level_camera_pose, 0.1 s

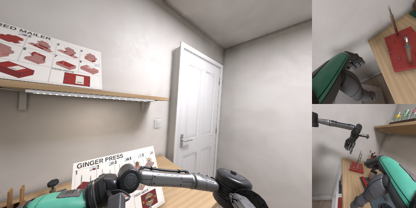R -225 280 150, -44 77 -47, -83 -54 -11, 96, tips 15 -12 123, 21 106 124, 4 106 125, -13 107 122, -28 104 102. L -610 320 -92, 1 100 0, 76 0 65, 79, tips 15 0 124, 21 -94 125, 4 -94 125, -12 -95 122, -28 -96 106. Base. Head -43 -4. Camera 551, 0 1 100, 100 -7 0
R444570287456577453417446489096t500500500i500500500m500500500r500500500l500500500 L347580227501600500576500565079t500500500i500500500m500500500r500500500l500500500 B500500500 E500500

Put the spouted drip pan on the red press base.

L348580227500600500576500565079i500501500l499500501 B517516432
